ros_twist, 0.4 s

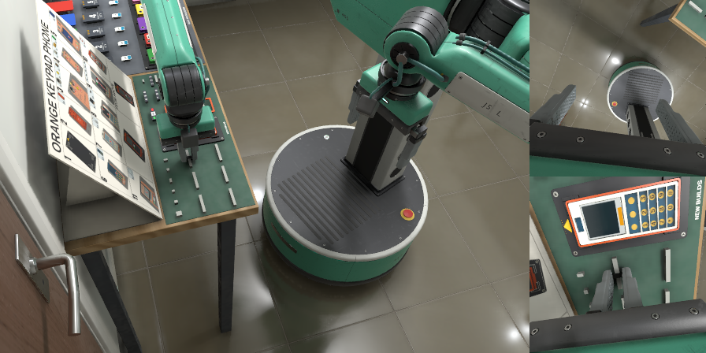R 594 -44 20, -1 0 -100, -94 34 0, 13. L 398 270 252, 0 0 -100, 0 -100 0, 110. Base. Camera 928 568 893, -40 -43 -81, -79 61 7

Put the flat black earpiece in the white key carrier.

right_twist: {linear: {x: 0.000, y: -0.001, z: -0.001}, angular: {x: -0.05, y: 0.02, z: 0.00}}
right_gripper: {position: 0.028}
left_twist: {linear: {x: 0.000, y: 0.000, z: 0.000}, angular: {x: 0.00, y: 0.00, z: 0.00}}
left_gripper: {position: 0.110}
cmd_vel: {linear: {x: 0.000, y: 0.000}, angular: {z: 0.000}}
